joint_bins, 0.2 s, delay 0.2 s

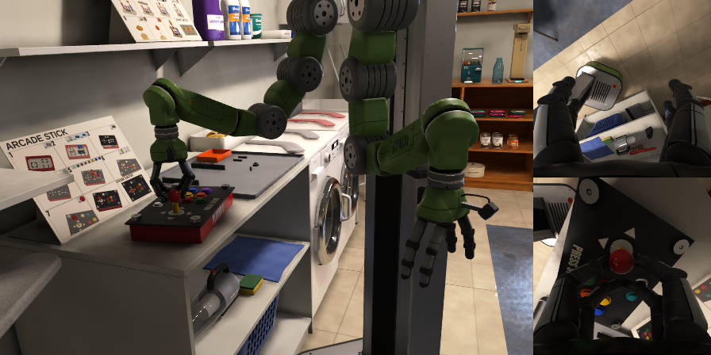R joints -16 17 15 83 115 153 129, 528 -73 106, 1 0 -100, 100 3 1, 28, tips 18 -22 146, 18 22 146, -18 6 142, -18 -7 142. L joints 89 -21 13 125 106 164 -140, 86 439 75, 0 0 -100, 92 39 0, 126, tips 18 74 147, 18 -74 147, -18 -74 147, -18 74 147. Torso joints 818. Base. Camera 568 1068 477, -24 -93 -29, -96 27 -5

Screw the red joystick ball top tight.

127 129 120 136 127 130 174 26 128 128 128 128 128 128 128 128 128 128 128 128 128 128 128 128 128 128 128 255 128 128 128 128 128 128 128 128 128 128 128 128 128 128 128 128
